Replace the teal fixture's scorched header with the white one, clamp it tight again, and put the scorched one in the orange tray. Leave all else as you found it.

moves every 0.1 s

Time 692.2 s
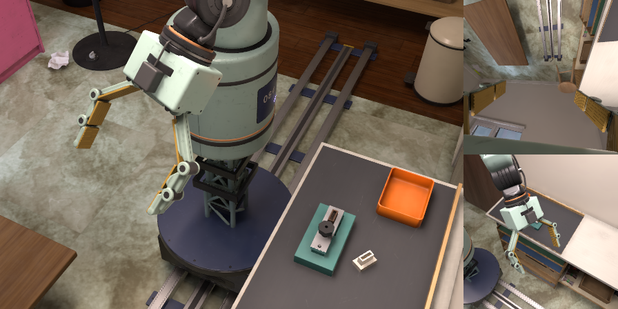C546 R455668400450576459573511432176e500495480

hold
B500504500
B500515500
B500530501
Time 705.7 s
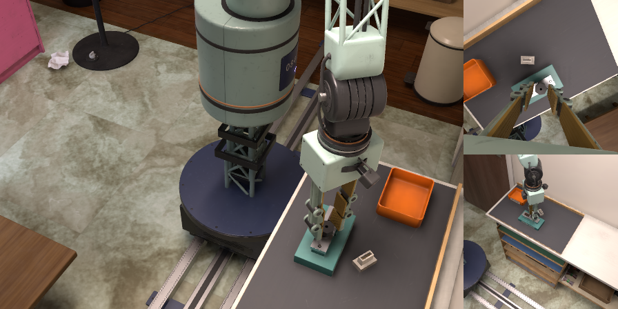C546 R551723418500600500407500463040e542530463

R500500499500540500500
R500500500500539500500
R500500500500539500500
R501500500500540500500
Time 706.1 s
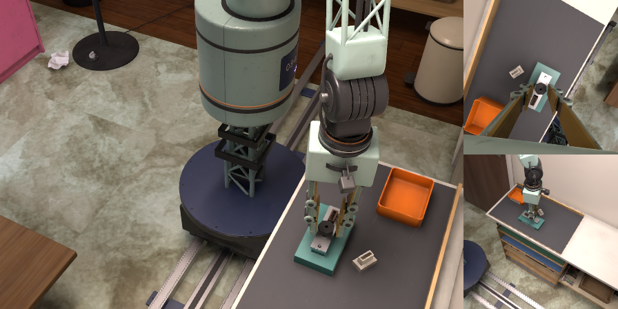C546 R551723418500600500403500522040e542530463

R500501500500540499500
R500501500500540499500
R500500500500539500500
R500500500500539500500
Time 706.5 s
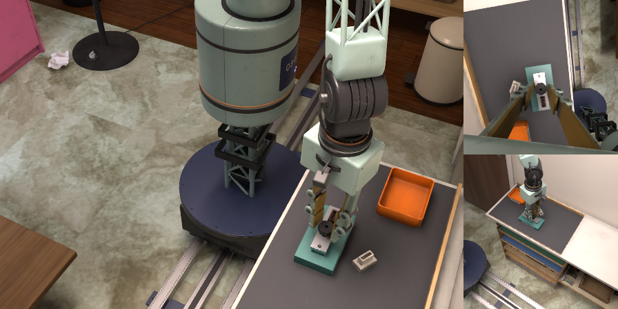C546 R551723418500600500427500569040e542530463

R500500500500539500500
R500500500500540500500
R500500500500540500500
R500500500500539499500
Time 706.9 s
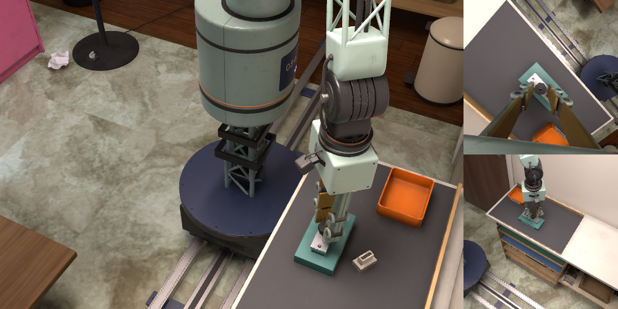C546 R551724418500600500486500599040e542530463

R500500500500540499500
R500500500500540500500
R500500500500540500500
R500500500500539500500
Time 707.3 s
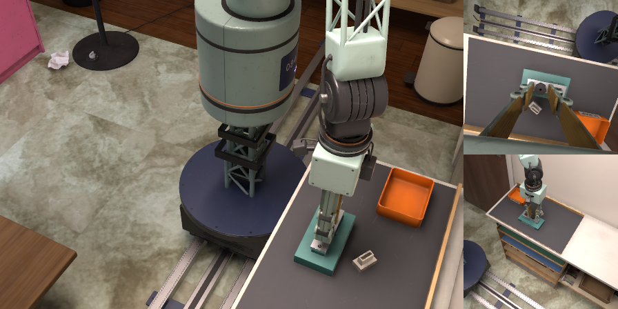C546 R551724418500600500545500589040e542530463

R500500500500539500500
R500500500500527500500
R500500500500511500500
R500500500500502500500
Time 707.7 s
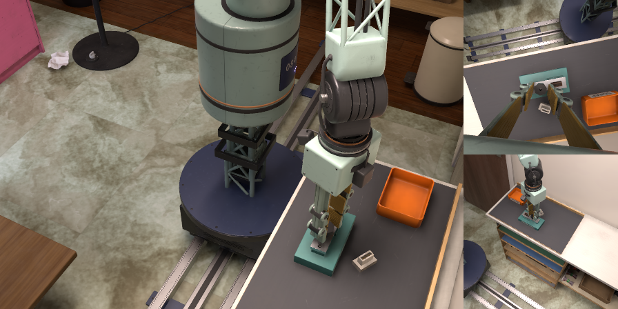C546 R551724418500600500571500570040e542530463

R500500500500500500460
hold
R500500500
hold
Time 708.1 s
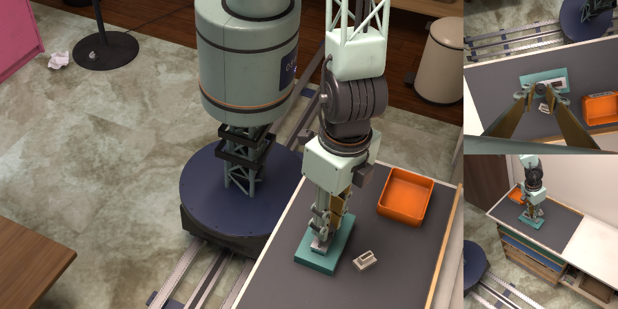C546 R551724418500600500571500570031e542530463

hold
hold
R500500500500483500500
R500500500500466500500
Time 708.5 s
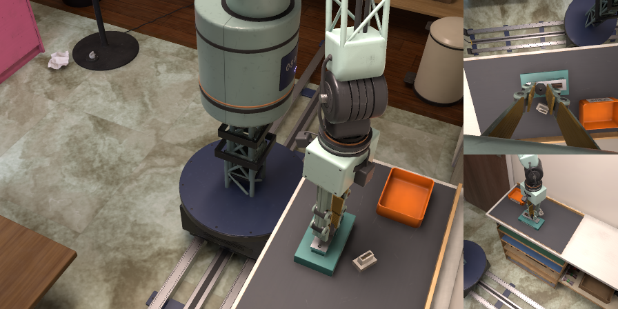C546 R551724418500600500558500581030e542530463

R501500500500460500500
R501500500500461500500
R501500500500460500500
R500500500500460500500
